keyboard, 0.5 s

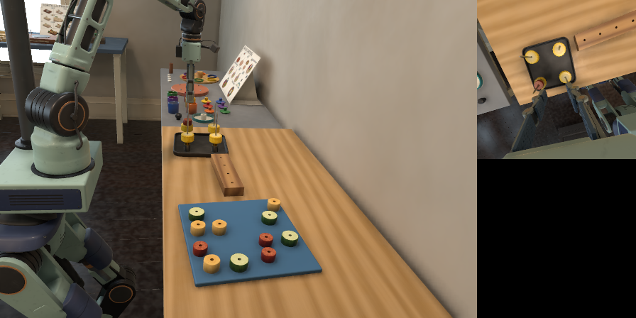R -139 370 1313, 1 100 1, 14 1 -99, 48. Base. Camera 578, 4 42 91, 100 -9 0

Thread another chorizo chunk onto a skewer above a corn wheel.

> d21 f4 s121 e4
